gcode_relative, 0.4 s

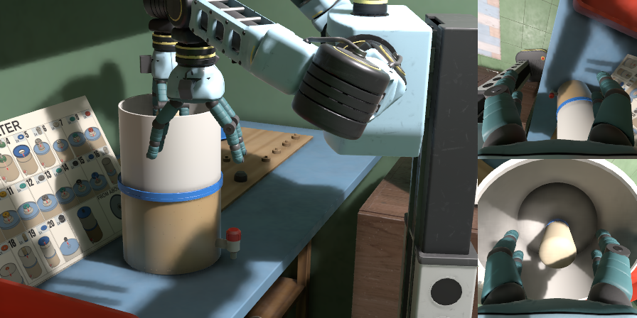R 411 39 274, 0 0 -100, -28 96 0, 112, tips 18 -65 132, 19 65 132, -19 65 132, -19 -66 131. L 329 285 297, 0 0 -100, 100 -5 0, 112, tips 18 66 131, 19 -66 131, -19 -66 131, -19 66 131. Base. Camera 182 1366 640, 7 -95 -31, -100 -8 1

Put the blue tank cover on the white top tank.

T1 G91 G1 X-4.1 Y-19.6 Z58.8 A0.0 B0.0 C2.4 S92.5
T1 M100 (thumb) -0.2 10.9 -0.2
T1 M100 (index) 0.0 -11.7 0.3
T1 M100 (middle) 0.0 -11.7 0.2
T1 M100 (ring) 0.0 12.6 0.2
T2 G91 G1 X0.3 Y0.2 Z-0.1
